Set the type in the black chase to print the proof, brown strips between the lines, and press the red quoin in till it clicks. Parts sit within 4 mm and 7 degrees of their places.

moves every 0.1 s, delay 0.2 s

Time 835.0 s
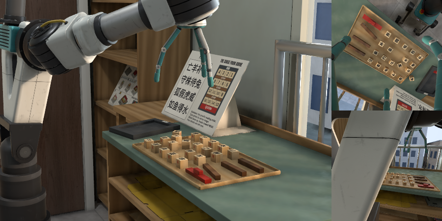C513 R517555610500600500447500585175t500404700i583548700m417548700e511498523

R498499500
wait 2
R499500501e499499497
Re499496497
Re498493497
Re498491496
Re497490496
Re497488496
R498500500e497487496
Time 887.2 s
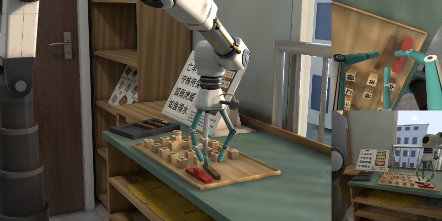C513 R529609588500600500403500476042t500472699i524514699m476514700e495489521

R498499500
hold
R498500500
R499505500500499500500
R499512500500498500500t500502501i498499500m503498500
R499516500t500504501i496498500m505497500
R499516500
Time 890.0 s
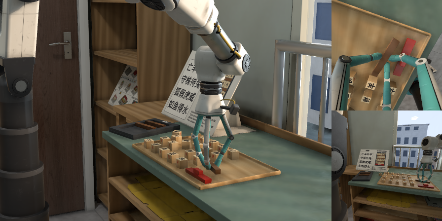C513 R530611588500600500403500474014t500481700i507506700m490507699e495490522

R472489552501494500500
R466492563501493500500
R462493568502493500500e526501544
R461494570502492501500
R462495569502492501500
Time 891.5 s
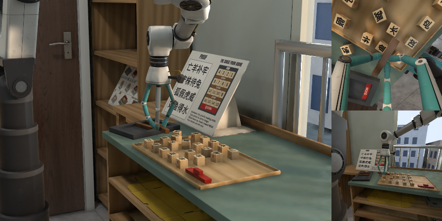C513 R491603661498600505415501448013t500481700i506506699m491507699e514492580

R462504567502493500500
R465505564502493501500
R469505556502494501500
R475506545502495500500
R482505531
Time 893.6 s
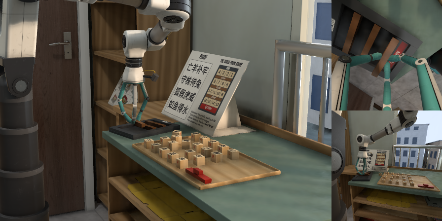C513 R469609702497600507424502435013t500481700i506506699m491507698e503502621

R501507497
R500503498499500498500
R499503500497500497500
R498503501495500496500
R498504502495500495500t500505499i499496499m500497500
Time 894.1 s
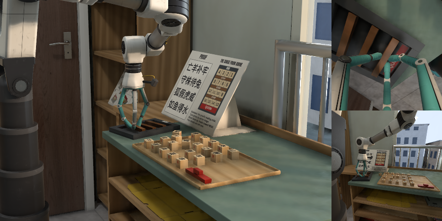C513 R469614701499600505424502435013t500481700i506506699m491507698e502505623

R498503502496500496500t500502500i500499500m500499500
R498503501497500497500t500499500i501500500m499500500
Rt500499500i501501500m499501500
Rt500498500i502501500m498501500
Rt500498500i503501500m497501500
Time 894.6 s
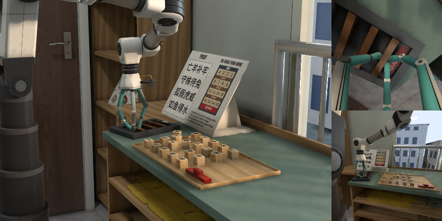C513 R469616702504600499424502435015t500480700i506507699m490507698e499505628

Rt500494500i508503500m494503500
Rt500492499i513505500m492504500
Rt500492499m493504501
Rt500498500
Rt500503500m497501501
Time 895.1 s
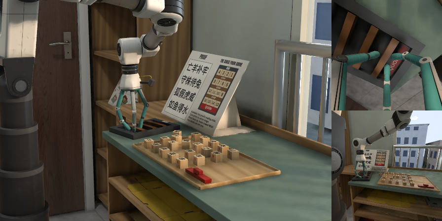C513 R469616702504600499424502435032t500473699i516511699m483511698e498505629

R498493500t500505500i501500500
R498482500t500504500m496501501
R502476493500504500500t500499500i503501500m494503500
R508478480500511500500m497502500
R515484462500520500500e521485465
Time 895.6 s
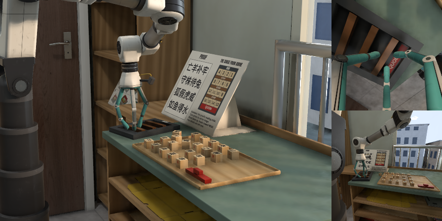C513 R469613702504600499424503435036t500476699i521512699m479512700e499504629

R523488445500529501500t500499500e527485448
R527491432500535501500
R530493426500538501500
R530494424500539501500
R530494424500539501500
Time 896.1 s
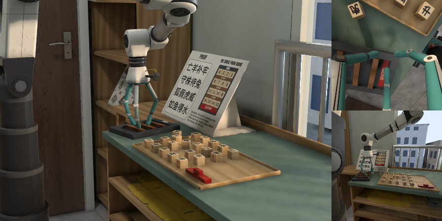C513 R477607682503600498406502465042t500473699i523514699m476514699e508497613

R530495424500539501500e510491417
R530496425500539500500e504491416
R530497425500539500500e497493416
R530497425500539500500e491493414
R530498424500539500500e484494414
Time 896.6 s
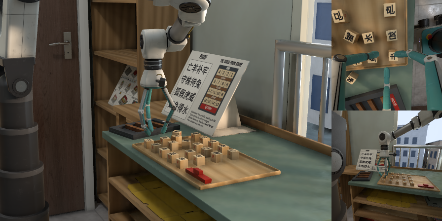C513 R491605651501600498402501521042t500473699i523514699m476514699e514493579

R530499424501540500500e477495415
R529500426501539500500e472496421
R527501430500537500500
R524502439500531500500
R519504451500525500500
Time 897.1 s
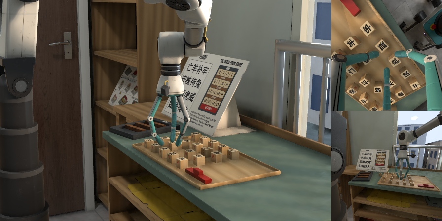C513 R504605619500600500429500570042t500473699i523514699m476514699e508491544

R513503466500517499500
R506502482
R501500493499504500500
R499499499
hold
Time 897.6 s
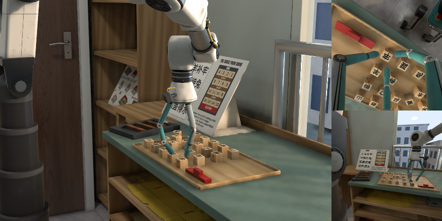C513 R511607602500600500452500588042t500473699i523514699m476514699e498491526

hold
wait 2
R499508501
R499516502t500502500i498499500m502499500
R499518501500500499500t500505500i496497500m504498500
R499514501m504498500
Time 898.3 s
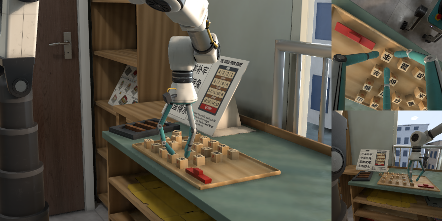C513 R511608602500600500453500588041t500473699i523514699m476514699e498491526

Rt500505500i496498500m504498500
R498503500t500505500i496498500m504498500
Ri496498500m504497500
Rt500505500i499500500m500499500
Rt500504500i500501500m499500500
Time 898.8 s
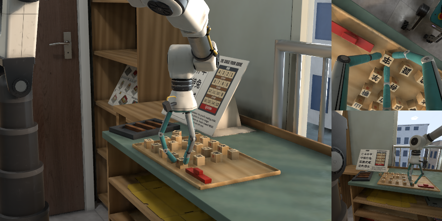C513 R511613603500600500453501588028t500481699i518510700m481511700e499493528

Rt500501500i498500500m502500500
Rt500502499i494497498m506497498
hold
Rt500502499i494496498m506497498
Ri494497499
R498498501
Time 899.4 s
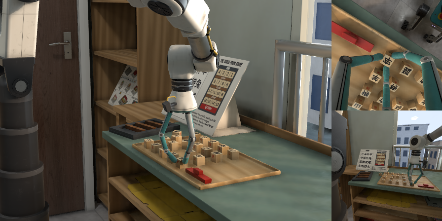C513 R511613603500600500453501588024t500484699i517510699m482509699e499493528

Ri494498499
hold
hold
R498492501
R498485501
R498475500
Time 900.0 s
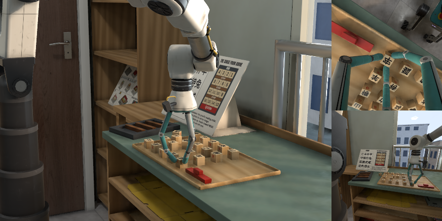C513 R511613603500600500453501588024t500484699i517509700m482509699e499493528

R498470502e495489491
R497474514500499500500e502492502
R494482529e512495518
R490489550500498501500e523499539
R487492564500497501500e529500556
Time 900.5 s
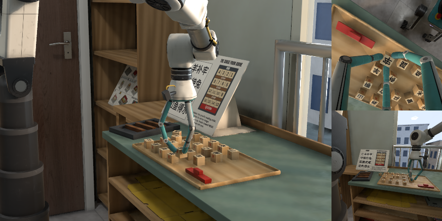C513 R510604604501600500452500588024t500484699i517509700m482509699e498490526

R486493574500496500500e529504564
R484494577500496500500e526505569
R484495577500496500500e521506571
R484497577500496500500e516507572
R484497577501496500500e511506572
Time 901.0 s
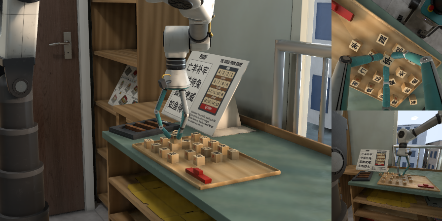C513 R506601629500600500449500586024t500484699i517509700m482509699e509490549

R484497578501496500500
R484498577501496500500
R484498577501497500500
R484499577501497500500
R484499577501496500500
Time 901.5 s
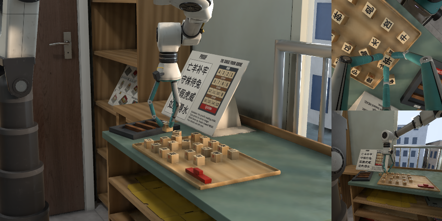C513 R500600661499600499444500583024t500484699i517509700m482509699e514493581

R485499577501496499500
R484500577501496499500
R484501577501496499500
R484502576501496500500
R485503573501497500500i493499498
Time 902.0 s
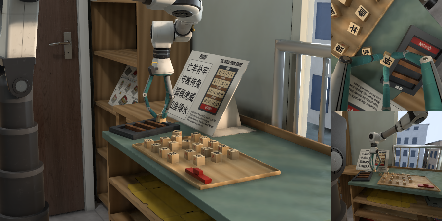C513 R494600693499600499440500580024t500484699i517509700m482509699e508498611

R486503568501497500500
R488503556
R490504542501498499500
R494502525
hold
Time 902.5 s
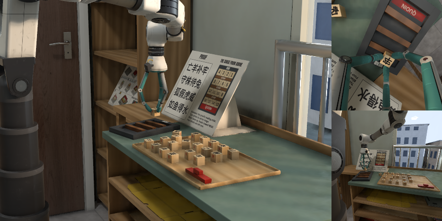C513 R488602723498600499436499577024t500484699i517510700m482509699e493504637

hold
hold
Ri494497498m506499499
hold
hold
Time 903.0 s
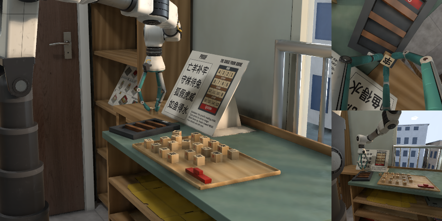C513 R487603729499600500435499576024t500484699i517510700m482509699e488505643

hold
R500500500
hold
hold
hold
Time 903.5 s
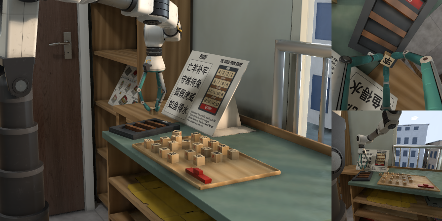C513 R488603729499600500435499576024t500484699i517509700m482509700e488505643

hold
R498509500500499500500
R498519500501499499500
R498523500
R498520501501499499500
R497513501
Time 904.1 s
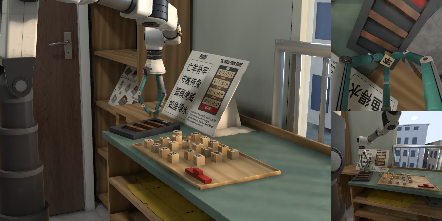C513 R488607729499600500435499576024t500484699i517509700m482509700e487507643

R497508502t500501500i496498499m505499499
Ri499499500m502500500
R498502501t500499500i501500500m499500500
Rt500499500i501501500m499501500
Rt500498500i501501500m498501500
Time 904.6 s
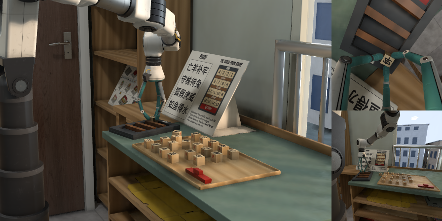C513 R487612730500600501434499575025t500484699i518509700m481510700e485510644

Rt500497500i502502500m498502500
Rt500496500i503503500m497502500
Ri504503500m499501500
hold
hold
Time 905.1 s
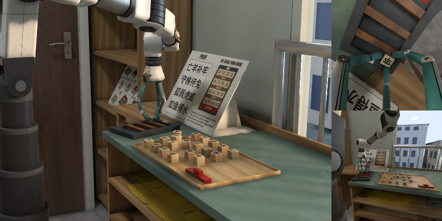C513 R487612730500600501434499575032t500480699i520511700m478512700e485510644

hold
R499487500
R499477499500498500500t500497500i503501500m499501500
R502475492500488500500t500496500i501501500
R505481481500475500500
R509489468499458500500i499500500
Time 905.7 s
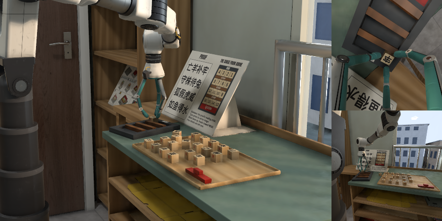C513 R487608730500600501433499574037t500477699i523513700m478512700e486509644

R513492459499445500500e529489466
R514494453499437500500i499499500e530489461
R514495451499434500500e528491460
R514497451499433500500e526492457
R514498451499432500500e523493457
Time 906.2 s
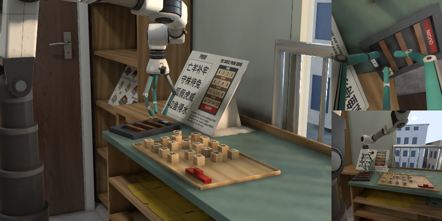C513 R492604715500600501401500516039t500475699i523513700m477512700e497503632

R515499451499432500500e521493457
R515499451499432500500
R514500450499432500500
R514500450499432500500
R514501451499432500500
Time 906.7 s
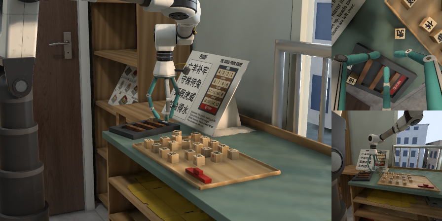C513 R499604694500600500431500427038t500475699i522513700m477512700e507499613

R514502451499433500500
R514503453499436501500
R513504457499440501500
R511505464500450500500e504496468
R507505473500462500500
